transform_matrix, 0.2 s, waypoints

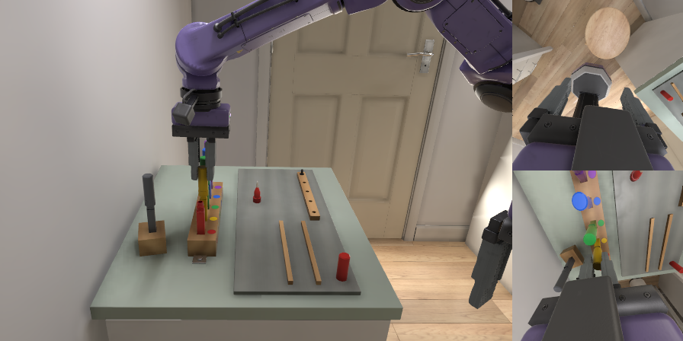R 534 -523 133, 1 -1 -100, -82 57 -1, 17. L 473 -5 166, 0 0 -100, 0 -100 0, 94. Camera 834 57 421, -54 -74 -40, -82 58 3
right matrix: -0.573 -0.819 0.005 0.534 -0.819 0.573 -0.009 -0.523 0.004 -0.010 -1.000 0.133; gripper: 0.017
left matrix: 1.000 0.000 0.002 0.473 0.000 -1.000 -0.002 -0.005 0.002 0.002 -1.000 0.166; gripper: 0.094

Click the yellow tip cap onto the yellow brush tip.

right matrix: -0.578 -0.816 0.002 0.535 -0.816 0.578 0.001 -0.524 -0.002 -0.001 -1.000 0.136; gripper: 0.000
left matrix: 1.000 -0.001 0.000 0.475 -0.001 -1.000 0.000 -0.007 0.000 0.000 -1.000 0.165
